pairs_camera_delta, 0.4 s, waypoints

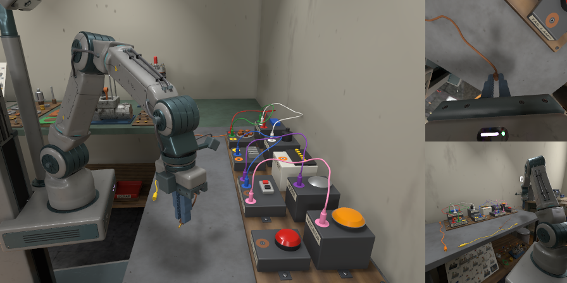R -64 159 641, 2 93 38, 71 25 -65, 10. Camera 495, 0 -93 -37

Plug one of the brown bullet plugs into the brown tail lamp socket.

position x=+44 y=-3 z=-18 rotation rx=+12.0 ry=+25.5 rz=-8.8 grip=-10
